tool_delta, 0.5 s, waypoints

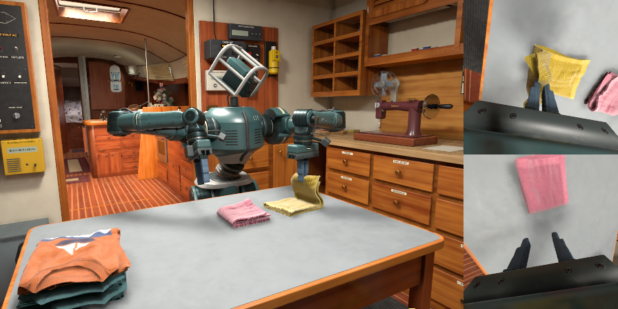R -96 244 1002, 14 94 -31, 41 -34 -84, 44. L 243 267 1095, 0 100 0, -82 0 -57, 7. Base. Camera 1165, 0 16 99, 100 2 0

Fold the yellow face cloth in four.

R500500500 L498561517516501500499 B500500500
